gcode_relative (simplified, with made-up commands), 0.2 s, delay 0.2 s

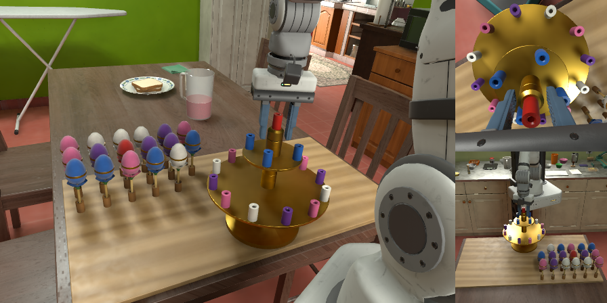R 386 -229 245, 0 0 -100, 73 69 0, 40. Base. Camera 77 297 535, 55 -68 -49, -75 -66 7

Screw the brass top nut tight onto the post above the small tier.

G91 G1 X0.0 Y0.0 Z0.0 A0.0 B0.0 C0.0 S26.2
